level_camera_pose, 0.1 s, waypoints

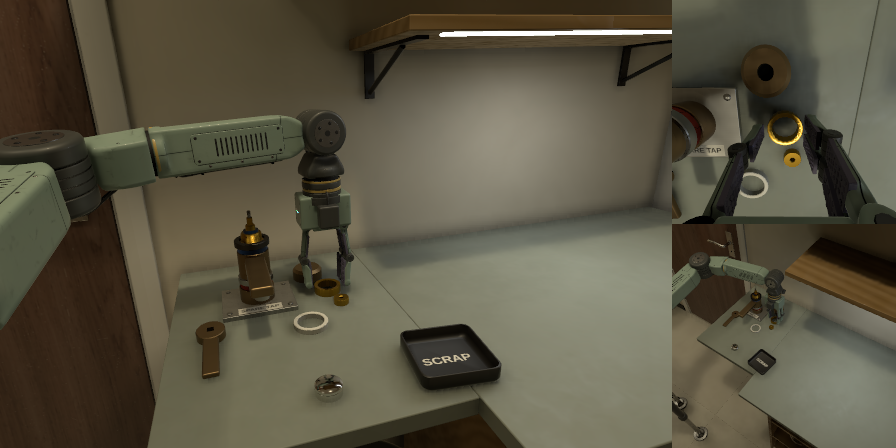R -30 306 657, 0 100 0, 96 0 27, 50. Camera 339, -1 31 95, 100 4 0
R492577414500600500596500527050

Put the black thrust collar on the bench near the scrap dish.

R491563414500600500596500529057
